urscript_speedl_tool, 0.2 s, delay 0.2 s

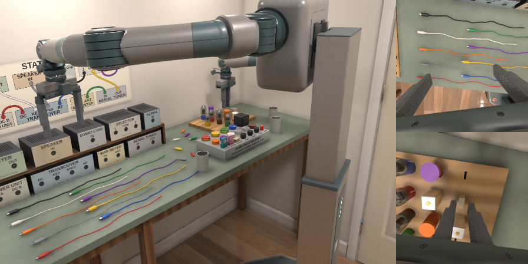R 144 675 2084, 0 100 0, 68 0 73, 24. L -466 435 1157, 0 100 0, 51 0 86, 128. Base. Camera 1577, -1 37 93, 100 3 0

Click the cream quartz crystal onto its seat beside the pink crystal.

speedl(in_tool([0.001, -0.002, 0.071, 0.00, 0.00, 0.17]), a=5) # right
rq_move(208) # right
speedl(in_tool([0.000, 0.000, 0.000, 0.00, 0.00, 0.00]), a=5) # left
rq_move(0) # left
set_base([0.000, 0.000, 0.00])
